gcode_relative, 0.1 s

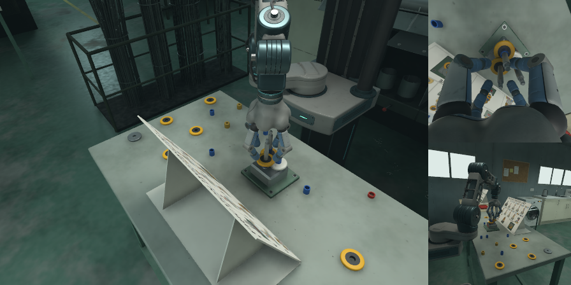R 465 197 976, 1 1 -100, 0 100 1, 55, tips 0 -36 158, 38 0 157, 0 38 158, -36 0 158. Base. Camera 894 598 1503, -41 -64 -65, -80 59 -6

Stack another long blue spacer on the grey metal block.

G91 G1 X0.8 Y-2.1 Z22.1 A0.0 B0.0 C0.0 S56.1
M100 (index) -1.8 0.0 0.0
